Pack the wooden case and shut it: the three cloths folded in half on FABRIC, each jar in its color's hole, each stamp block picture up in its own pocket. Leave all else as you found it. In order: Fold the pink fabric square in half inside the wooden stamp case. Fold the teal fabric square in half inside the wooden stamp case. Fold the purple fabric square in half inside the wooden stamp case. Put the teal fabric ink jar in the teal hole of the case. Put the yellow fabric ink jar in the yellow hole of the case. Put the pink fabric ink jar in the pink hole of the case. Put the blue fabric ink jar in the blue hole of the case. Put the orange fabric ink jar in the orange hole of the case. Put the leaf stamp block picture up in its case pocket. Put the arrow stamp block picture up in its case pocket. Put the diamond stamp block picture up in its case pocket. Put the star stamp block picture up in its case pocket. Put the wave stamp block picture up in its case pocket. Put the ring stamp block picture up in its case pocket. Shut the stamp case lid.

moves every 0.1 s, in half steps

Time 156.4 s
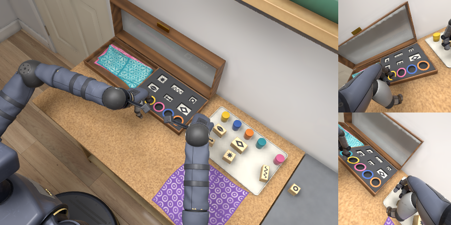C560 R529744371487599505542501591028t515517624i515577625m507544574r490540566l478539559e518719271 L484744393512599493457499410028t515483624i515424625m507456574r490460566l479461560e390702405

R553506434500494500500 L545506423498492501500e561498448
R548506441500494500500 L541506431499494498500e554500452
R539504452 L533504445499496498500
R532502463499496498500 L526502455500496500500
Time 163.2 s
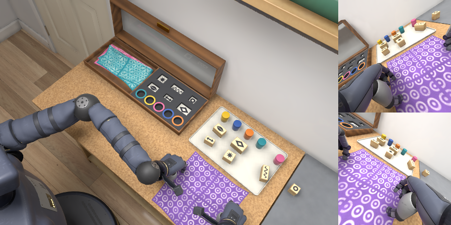C560 R552764302489599508564501577028t515517624i515577625m507544574r490540566l478539559e497727215 L514764336510599490436499423028t515483624i515424626m507456574r490460566l479461560e436714380

Rt501509499i501492500m500500497r500500498l500500498 Lt500495500i500505500
Rt501515498i501486499r500500497l501500497 Li500505500
Rt501514498i502486498m500500497 Lt500495500i500506500
Rt500511498i501487498m500500497r500500497l501501497 L499506498t500496500i500506500
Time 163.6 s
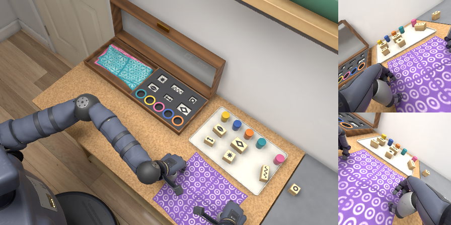C560 R552764302489599508564501577010t516530623i516567624m507544571r490540563l479539557e497727215 L515764337511599490436499423023t515479624i515426626m507456574r490460566l479461560e436714380

R500506500t500508498i501490498m500500497r500500497 Lt500496500i500507500
Rt500506499i500492499m500500497l500500498 Lt500496500i500503499
R500506500t500505499i500494499m500500497r500500497l500500498 L498508497t500496500
Rt500505500i500495499m500500497l500500498 Lt500496500
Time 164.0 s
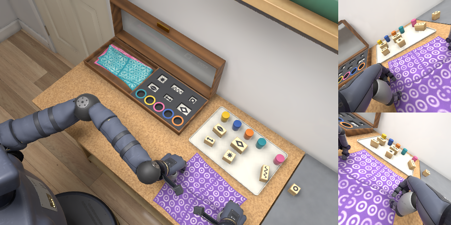C560 R552765303489599508564501577000t516539621i516558623m507544567r490540560l479540554e497727215 L515764337511599490436499423017t515474625i515427625m507456574r490460566l479461560e436714380

Rt500505499i501494499m500500497r500501497l500501498 Lt499495500i500501500
Rm500500497l500501498
R500506500t500505499i501494499m500501498 Lt500495500
Rt500506499i500494498m500501498r500501499l500501499 Lt500495500i500501500
Rl500501499 Lt500494500
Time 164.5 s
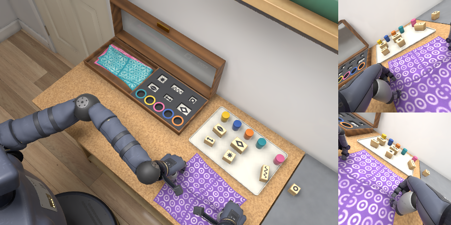C560 R552765303489599508564501577000t516540622i516556623m507545563r490541557l478541551e497727215 L514764336510599490436499423014t515470625i515426626m507456574r490460566l479461560e436714380

Rt500507498i501493498r499501499 Lt500493499
Rr499501499 L501506502t500492499
Lt500493498i501506499
Ri501492498r500501499 L501508502t500491497i501511498m500500498r500500498l500500498
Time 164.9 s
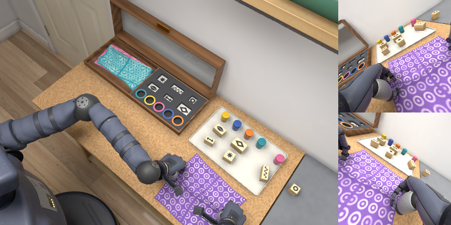C560 R552764303489599508564501577000t516540622i517556623m507545563r490542556l478542551e497727215 L514764336510599490436498423007t515464625i515428625m507456574r490460566l479461560e436715380

Rt500507498 Lt501487495i502516497m500500497r500500497l501500497
Ri501492497 Lm500500497
Rt500509497i501492497 Lm500500497r500500497l501499497
L502506499t500495498i501507498m500500497r500500497
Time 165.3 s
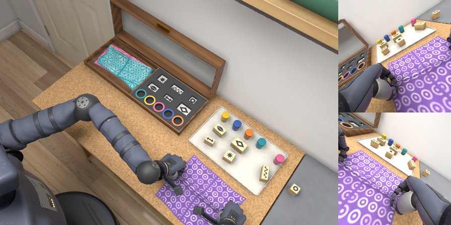C560 R552764303489599508564501577000t516540622i516555624m507545563r490543556l478542551e497727215 L514764336510599490436499423000t516455621i516438624m507456570r490460562l479461557e436715380

Lt500495498m500500497l500500498
Lm500500497r500500497l500500498
Lt501494498m500500497l500500498
R502506499 Lm500500497r500499497l500499498
L500508497i501507498m500500497l500499498
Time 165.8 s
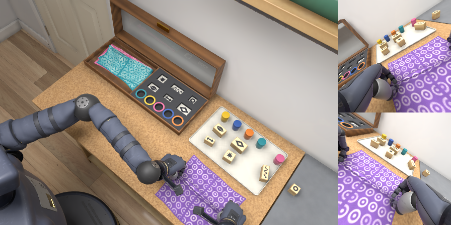C560 R552764303489599508564501577000t516540622i516556624m507545563r490543556l478542551e497727215 L514764336510599490436499423000t516455621i516439624m507456565r490459558l479460553e436715380

R502508499 Lt500494498m500499498l500499498
Lm500499498r500499499
Ll500499499
L502506499i501508498r499499499
Lr499499499
L502508499
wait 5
R502510499
L500506497
R502508499
